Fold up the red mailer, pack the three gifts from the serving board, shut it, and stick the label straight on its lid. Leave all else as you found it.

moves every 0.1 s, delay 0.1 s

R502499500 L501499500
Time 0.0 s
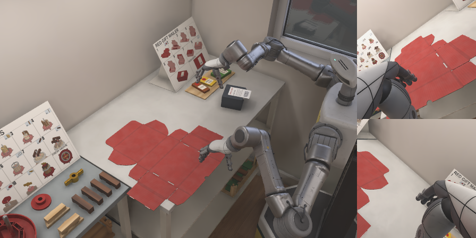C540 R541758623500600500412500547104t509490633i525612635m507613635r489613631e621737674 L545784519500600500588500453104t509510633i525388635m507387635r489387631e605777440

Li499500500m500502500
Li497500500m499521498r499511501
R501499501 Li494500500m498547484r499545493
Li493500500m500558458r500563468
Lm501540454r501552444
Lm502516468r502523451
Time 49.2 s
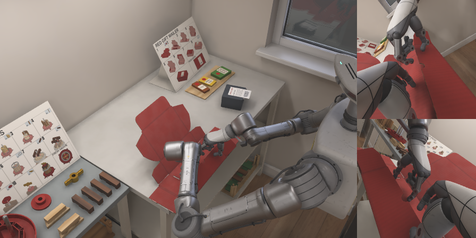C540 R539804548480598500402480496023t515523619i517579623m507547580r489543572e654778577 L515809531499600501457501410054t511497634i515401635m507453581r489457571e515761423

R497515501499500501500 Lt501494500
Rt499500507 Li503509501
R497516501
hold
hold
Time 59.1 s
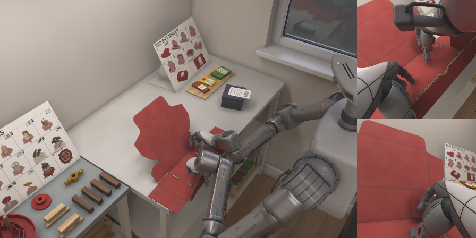C540 R519809560454589503459476588023t515523622i517577622m507547580r489543572e630771578 L529808519520598504559491420060t511498633i517391633m507453581r489457571e534780411

R515489501500501500500 Li500521503
R527479504499502499500i500501500e517495513 Li500523503
R530474512493503497500e521489519 Li500525503
R528476522487502495500e524484523 Li500526502
R523482532482496494500e533475531 Li500528502
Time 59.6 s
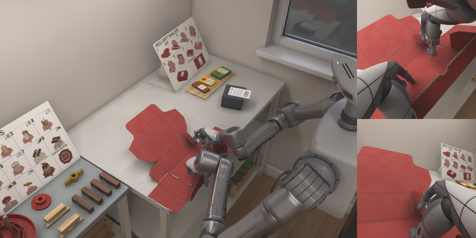C540 R528802562455589501461480590024t515523622i517579624m507547580r489543572e636769583 L529808520520598504559491419058t511497634i516392634m507453581r489457571e534780411

R519485536481489494500t500498500i500502500 L503507496t500499500i500528501
R514480532484487496500t499494502i499505502 L503496496i500527501
R509471524489488498500t498491505i499508505 L503480496i501524500
R504462513494492499500t498490508i500510508 L502458497497501498500i501505500
R503459503498493499500t498491509i500510509e501468517 L501446495499503500500t500499500i500491498
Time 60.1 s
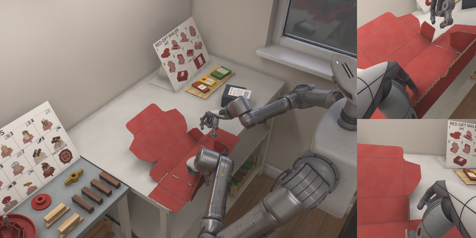C540 R536792576466589470447508584032t514517625i516584626m507547580r489543572e652754598 L529805519522597502559488420043t511496634i516421636m507453581r489457571e532779412

R506469492502488497500t498490506i501508506 L500456489504506504500t501496499i500491494
R509483483505481495500i500507503 L498473481509510509500t502492496i500497491
R512495473507474493500t500497501i500504501 L496489474513513512500t502491492i500504490
R514500468509470492500t500498500 L495496470515515514500t503490490i500507494
R514503467509469491500 L494500468516515515500t502491492i500503497
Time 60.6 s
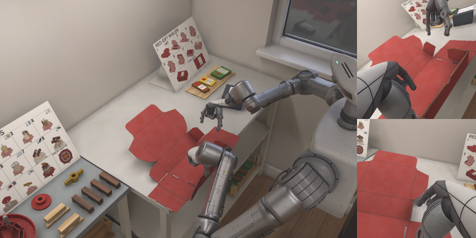C540 R541780570484593467423509563052t511505634i516599636m507547580r489543572e651738606 L528787511510599512546506411035t513486628i517418625m507453581r489457571e529773397

R514505467508470492500 L494503469515515515500t501497496i500502499
R513508466507475493500 L493510473513512513500t500499499i500501500
R511511465505482495500e483499498 L491519478510509509500
R508515463503490497500e482509494 L489529484505505505500t500498500
R506517465 L489532488502502502500t501496500
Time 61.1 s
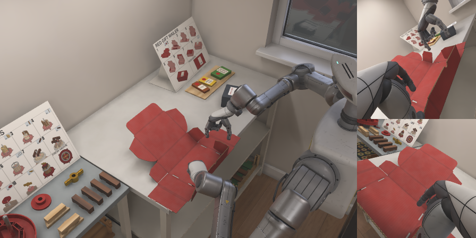C540 R549783554506597477405513528053t511503634i516599636m507547580r489543572e646734606 L524791499493595532523532408028t514481622i517421623m507453581r489457571e538770375

R503511478 L493521494t500494499i501507498m500500498r500500499
L498508497t500501500i500501500m500500499r500500501
Lt500499500i500501500r500500501
Li499496501m500500501
Lt500499500
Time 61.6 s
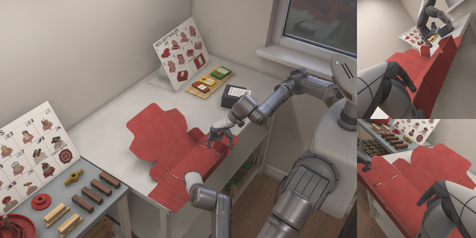C540 R550788545508597478404514525053t511503634i516599636m507547580r489543572e642739604 L520800496492594533521534409023t515478622i517424623m507453580r489457571e542770370

L501499500
R502499499 L501498501
L502498501
hold
hold
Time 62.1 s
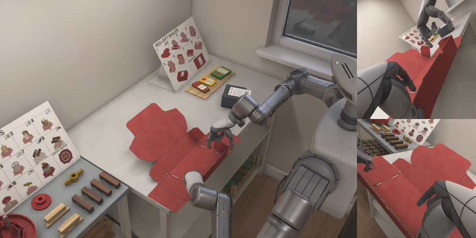C540 R550788545508597478404514525053t511503634i516599636m507547580r489543572e642739604 L521800497492594533521534408024t515477622i517421624m507453580r489457572e542770370

R501503500
R499520501
R498538501
R496545502 L500500500
R495541504 L499499501
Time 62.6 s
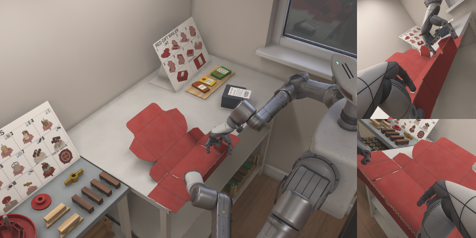C540 R549799546509597478404514525053t511503634i516599636m507547580r489543572e643744602 L520800497492594533521534408024t515477622i517421624m507453580r489457572e542770370

R496531504 L495499504500502500500
R498521502 L490499508500505500500
R500513501 L485499515499510500500
R502513500 L482500523499514500500
Ri500504500 L483500529497518500500
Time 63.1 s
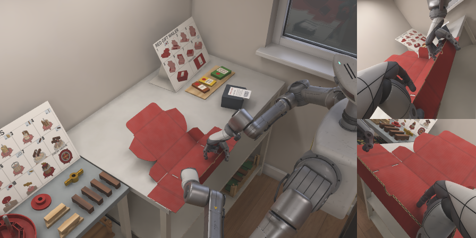C540 R547808547505598479404510525052t511503634i516595636m507547580r489543572e644752598 L516800501495594533512534407025t515478622i517421624m507453580r489457572e534765373

Ri500506500 L489500532495520500500
Ri500507499 L497499533494520500500
Ri500509499 L505500533493520500500
Ri500510499 L514501531490519500500t500499500
Ri500511500 L520502529487516499500e477476555
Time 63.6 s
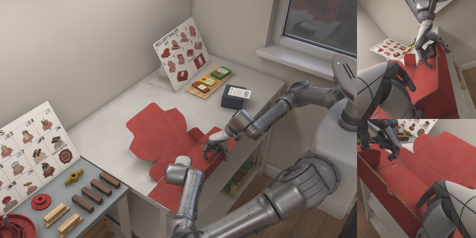C540 R547808547504598480404509525051t511503634i516594635m507547580r489543572e645752598 L515801518506597521476522406025t515478622i517421624m507453580r489457572e507743398

Ri500511500 L524504525484500495500t500498500e490496547
R503511500i500512499 L526505522482481492500
Ri500513499e494497501 L528506513481472491500
Ri500514499 L526504505484472491500
Ri500514499 L518503500490482494500t500499499
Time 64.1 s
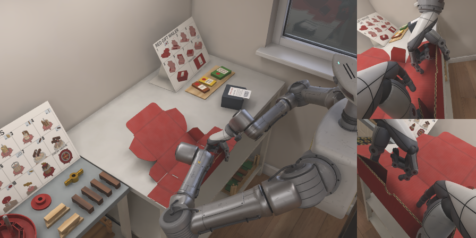C540 R547808547504598480404509525052t511503634i516595635m507547580r489543572e645752598 L527803526517598497497497400024t515477622i517421624m507453580r489457572e506746414

Ri500515498 L506501499497494499500
Rt500502501 L491498500506509504500
Ri500512498 L479496499513520508500
L472495491518524509500
Rt500502500 L470494482520521509500t500501501
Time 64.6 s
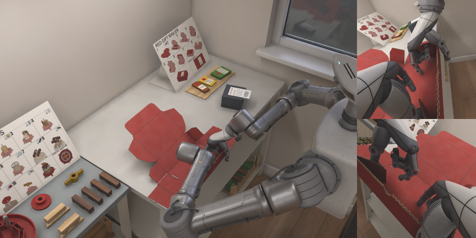C540 R547808547504598479404509525053t511503634i517598636m507547580r489543572e645752599 L523802525512599504484506401023t515476621i517421624m507453580r489457572e505744412

Ri499506499 L472494473518508506500
Rt500507500i500495500m500500499r500500498 L475493467514492502500
Rt500506500i500494500m500500497r500500497 L477489466507481497500
Rt500507500i500492500m500500496r500500497 L479482469499476492500
Rt500507500i500490500r500500497 L480476472492473488500
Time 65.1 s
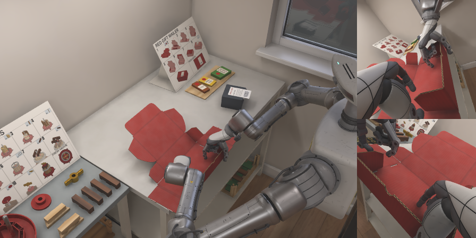C540 R546808547504598480404509525046t512509634i516595635m507547578r489543569e645752599 L511798512506597524492524403024t515477622i517421624m507453580r489457572e509743391

Rt500504500i500492500m500500497r500500497 L480473474488472486500
Rt499501500i500494500m500500497r500500497 L480471474487473485500
Rt499498500i500495500r500501498 L482473475488475486500
Ri500496500r500501500 L489483484492484491500
Rt499498500m500500501 L497493494
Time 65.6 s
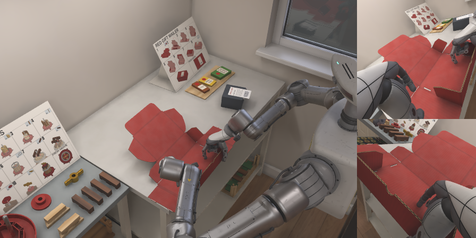C540 R546808547504598480404509525043t512511634i516595634m507547574r489544565e645751599 L502785498522597512540502408024t515477622i517421624m507453580r489457572e511736381

Rt499494500i500501502m500500502r500500502
Ri500501502m500500503r500500502 L500499501499499500500
Rr500500502
Ri500501501m500500502
Rr500499501
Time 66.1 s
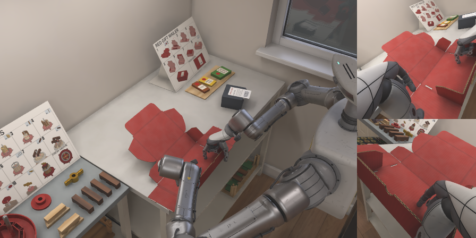C540 R547808547504598480404509525050t511505634i516596635m507547577r489544569e645751599 L502784497523597511542500409024t515477622i517421624m507453580r489457572e510734380

Rt500499500m500500501r500499501
Ri500502500m500500501 L500500501
Rr500500501 L500501501
L500501501
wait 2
L482512507499492492500
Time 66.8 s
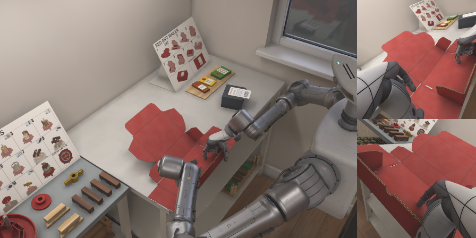C540 R547808547504598480404509525051t511505634i516596635m507547578r489544570e645751599 L501784497523597511542500409024t515477622i517421624m507453580r489457572e510735381

L463525514498484484500
L453531518498480481500
L453531518498480481500
Rt501504500i500496499 L455531517497480481500
L460530517497481482500
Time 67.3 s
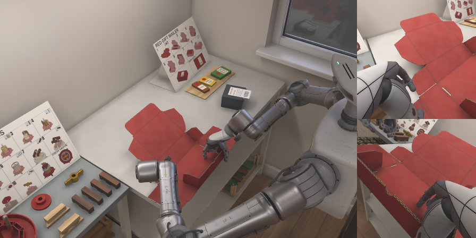C540 R547808547504598480404509525050t511505634i516596635m507547578r489544570e645752599 L481799505549585519565479427024t515477622i517421624m507453580r489457572e507742395

L476525519498485488500
L495518522499491494500
L510513523
L516508522500498500500
L518496512500495501500
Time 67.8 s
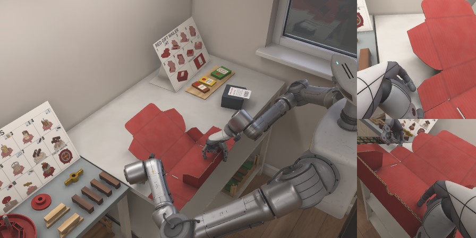C540 R546808547504598479404510525047t512508634i516596633m507547578r489544570e645752598 L478808516557579525571469437024t515477622i517421624m507453580r489457572e508748408

Rt499496500i500502503 L518483501500489502500
Rt500501500i500496501 L520477498500482508500
L525478504500476513500
Rt500498500i500502501 L528482511500473516500i500501500
Rt500501499i500496500 L530487515499473516500
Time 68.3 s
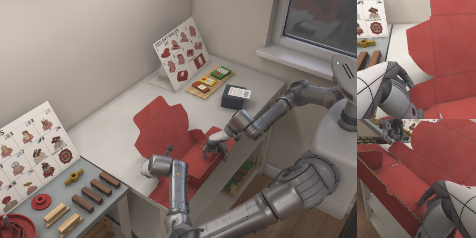C540 R547808547504598480404509525047t512508634i516596633m507547578r489544570e645751599 L487799518536585538590479461025t515477622i517420624m507453580r489457572e511752401

Ri500496500 L530492518498476516500
Rt500498500i500501501 L529496520497479515500i500503499
Rt500501500i500498501 L528500522498484515500e516523543
Ri500496500 L527505523498490515500i501504499e515517540
Rt499498500i500501501 L524512524498497515500i501505499e514514532
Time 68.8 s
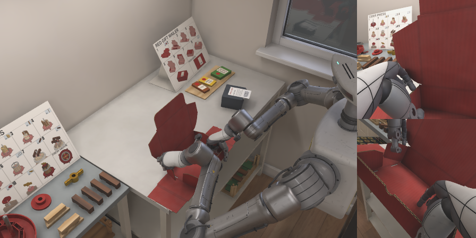C540 R546808547504598480404509525048t511507634i516596634m507547578r489544570e645751599 L498796527496591542600506498025t515477622i516418624m507453580r489457572e521768416

Rt500501500i500498501 L520518524499502514500e513512525
Ri502497501 L515523524500504510500t500494498i501510498m500500499r500500499e511509520
Rt500498500i503502502 L509524524500504506500t501485496i503518495m500500497r500500497e509506518
Rt500501500i502498501 L502523521499503503500t500501500i500500501m500500501r501500500e506504516
R503510497498500495500i502496500 L499521517500503501500i499495502m500500501r500500501e505503513
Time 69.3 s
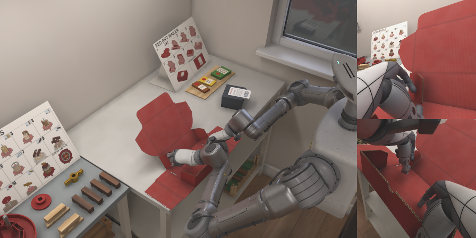C540 R547808548504598480404509526048t511506634i514596634m507547578r489544570e645751598 L505805539479589542597524496012t517468620i518428621m507453578r489457570e527774429

R503510497t500498501i502502502 L498514510500502500500i498492503
Rt500501500i501496501 L499506503i499495501
L500502500
Rt500498500i502501501
Rt500501499i502496500 Lt500501500
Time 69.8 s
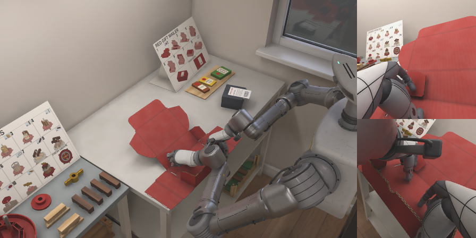C540 R547808548504598480404510527047t512508634i514596633m507547578r489544570e645751598 L504810543480589542597525494024t515476622i517420624m507453580r489457571e528775432

hold
Rt500498500i502502502 L499499497
Rt500501500i502497501 L501487487500499500500i500499501
Ri502496500 L501473476500497499500
Rt500498501i502502502 L493468470500496492500e487491479
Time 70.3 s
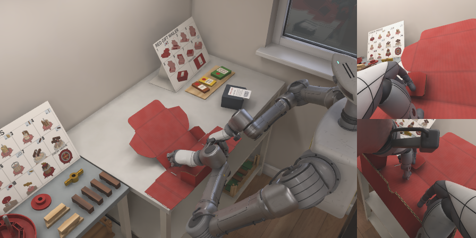C540 R547808548505598480404510527047t512508633i515596633m507547578r489544570e644751598 L505805538480589541597524496025t515477622i517419624m507453580r489457571e527774429

Rt500501500i501496501 L482472468499497484500i500501499e482484474
L471482468500506479500i500502499e477477460
Rt500499500i502499501 L466487469501514479500e475470450
Rt500501499i502496500 L471475474503515484500e475465457
L480460482502513490500e476463471
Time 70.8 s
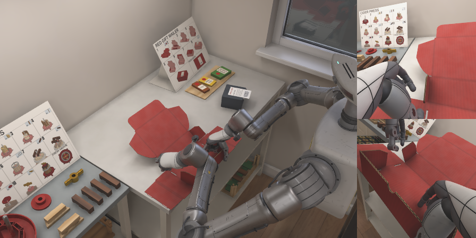C540 R547808548505598480404510527048t511506634i514595633m507547578r489544570e644751598 L494796524510590542599496486024t515477622i517421623m507453580r489457571e519766413

Rt500503500 L489462492500516498500e479466483
Rt500501500i502496501 L494472499499521503500
Rt500501500 L496486503499527507500
L497494505499532509500
L498500506499534510500
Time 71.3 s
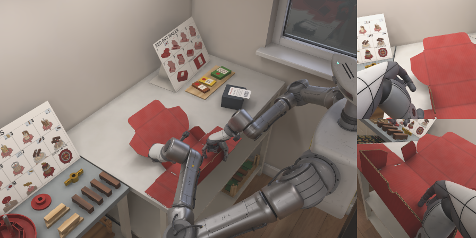C540 R547808548505598480404510527046t512509633i515596632m507547578r489544570e644751598 L490782521524591534584498446024t515477622i517421623m507453580r489457571e508747402

L499501506499535510500
L499501506498535510500
L499500507498534511500
L499501507499534510500
L500501506499535510500
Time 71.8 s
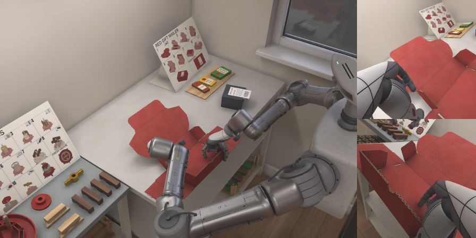C540 R547808548505598480404510527046t512509633i515596632m507547578r489544570e644751598 L490782524522596517542507409024t515477622i517421623m507453580r489457571e503735403

L500500506499535510500
L500500507498535510500
L501501507498535510500
L501501506498535511500
L501501506498535511500
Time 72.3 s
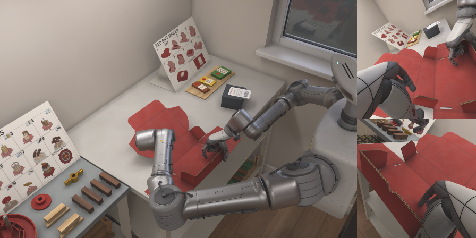C540 R547808548505598480404510527046t512509633i515596632m507547578r489544570e644751598 L489783527511599504479506402024t515477622i517421623m507453580r489457571e498724415

L501500505498532510500
L501500503499521506500
hold
hold
hold
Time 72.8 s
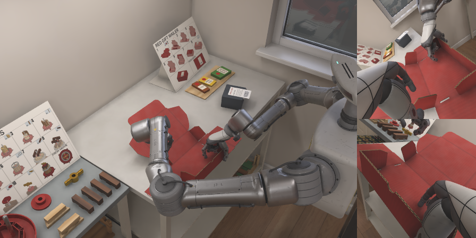C540 R547808548505598480404510527046t512509633i515596632m507547578r489544570e644751598 L489783528500600500445500417024t515477622i517421623m507453580r489457571e498723426

hold
hold
hold
L501499499
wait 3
L501505503500502500500t500497500i500503500
L502511506500504500500t501496500i501505500
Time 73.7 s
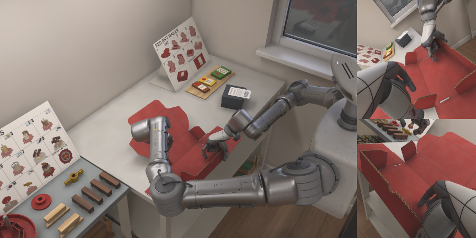C540 R547808548505598480404510527046t512509633i515596632m507547578r489544570e644751598 L489783528500600500445500417024t515477622i517421623m507453580r489457571e498723426

L503513508500504500500t501496500i501505500
L503512507500504500500t501496500i501505500
L503512506500504500500t500496500i500505500e503504514
L503512505500503500500t501496500i500505500
L502510503t500496500i500505500
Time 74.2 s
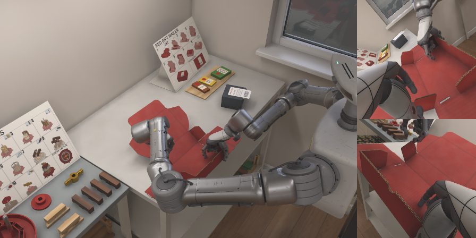C540 R547808548505598480404510527046t512509633i515596632m507547578r489544570e644751598 L490790531500600500439500421015t516472622i518428624m507453580r489457571e499726431

L501510501t501496500i501505500
L500510499t501496500i501505500
L500510499t501496500i501505500
L500508500t500496500i500505500
L500506500t500496500i500505500
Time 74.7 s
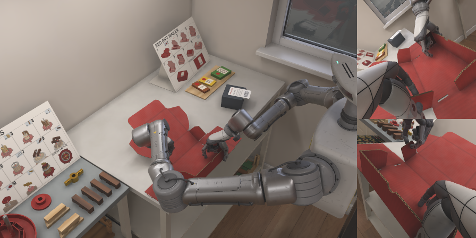C540 R547808548505598480404510527046t512509633i515596632m507547578r489544570e644751598 L490796532500600500438500421004t517465622i519436624m507453580r489457571e500729434

Lt500496501i500505500
Lt501496501i501505500
Lt501495500i501505499
L502500499t501494500
L510501497500497500500t500497499
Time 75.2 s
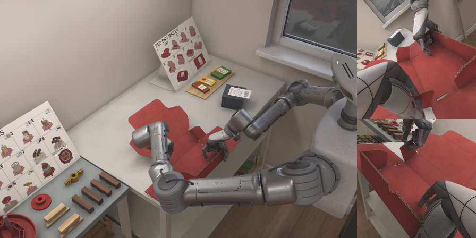C540 R547808548505598480404510527046t512509633i515596632m507547578r489544570e644751598 L490797532500600500438500421000t518459623i520442624m507453580r489457571e501730434

L519502494500494500500t501494497i501507496m500500498r500500498
L523506493500492500500t501490495i502511494m500500497r500500497
L523509493500490499500t501488495i502511494m500500497r500500497
L522512495498490497500t501488495m500500497r500500497
L520515496497490495500t501488495m500500497r500500497
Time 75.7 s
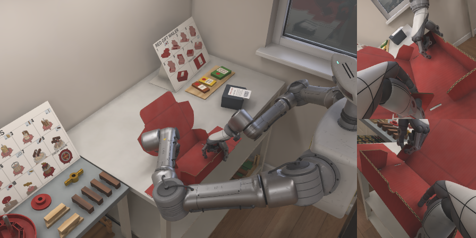C540 R547808548505598480404510527046t512509633i514596632m507547578r489544570e644751598 L499799530500600500449500414000t518458622i520444624m507453575r489457568e500732426

L517517498497492494500t501488495m500500497r500500497e502507501
Rt499495501i502502503 L512518499498493495500t501487495m500499497r500499497e503509502
L507518500
L503516499t502487495m500500499r500499497
Ri502501502 L501513499499500498500
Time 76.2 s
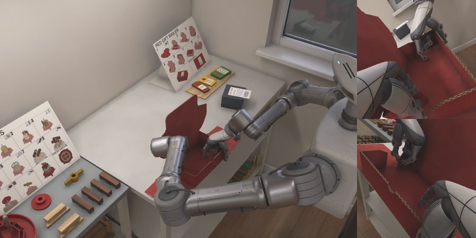C540 R547808547505598480404510527051t511505634i514597634m507547578r489544570e645751598 L506805530506600497459500409000t518459622i520444624m507450566r489456564e501735425

hold
L500511499t502486495m500501502r500499498
Lt502486495
R501510498t501505499i502494498 Lt502486495r500498499
R499502501498502496500
R498491504498504496500i502495499 Lt502486495
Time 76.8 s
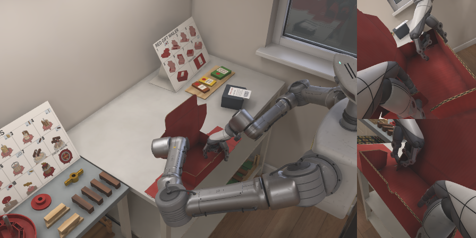C540 R547808548505598480405511528047t512508633i515595633m507547578r489544570e644751598 L506805530506600497459500409000t518460622i520445623m507450565r489453560e502735425

R501472503498504497500t499497501i501501502m500500501r500500501
R506456502t498487502i500513503m500500502
R514453509499502502500t497483500i500519501r500500501
R522459519497505505500t498487499e533475516
R535476532495510510500e563484512
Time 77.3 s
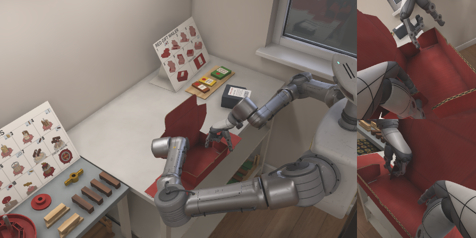C540 R550791551503597477406510533067t509494634i516608635m507547580r489543571e646744602 L506805530506600497459500409000t518460622i520445623m507450565r489453560e501735425

R545494540493514514500
R552508541492515512500i500501500
R554514539491514509500
R554517536491514507500
R551517533492513506500
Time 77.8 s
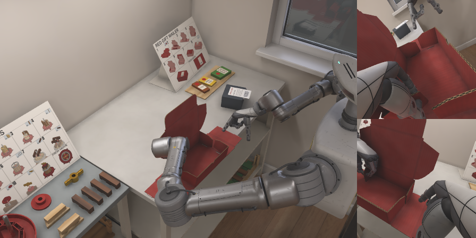C540 R576791572476591466417500556073t509490633i516612634m507547580r489543571e693737602 L506805530506600497459500409000t518460622i520445623m507450565r489453560e501735425

R534511521495508504500e541485487
R513505508498503501500e514492496
hold
hold
hold
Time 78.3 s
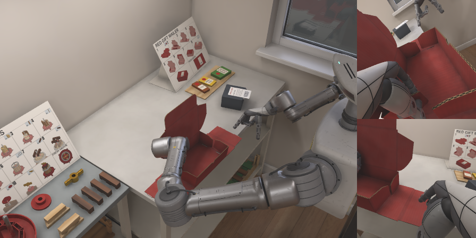C540 R584794578471588463421500562073t509490633i516612634m507547580r489543571e704733598 L506805530506600497459500409000t518460622i520445623m507450565r489453560e501735425

hold
hold
R498500500
hold
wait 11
R499500499e502509496
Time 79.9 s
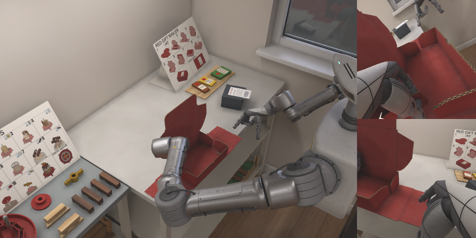C540 R584794578471588463421500562073t509490633i516612634m507547580r489543571e704733598 L506805530506600497459500409000t518460622i520445623m507450565r489453560e501735425

Re506522489
Re508534482
Re507540477
Re505543474
Re502546470
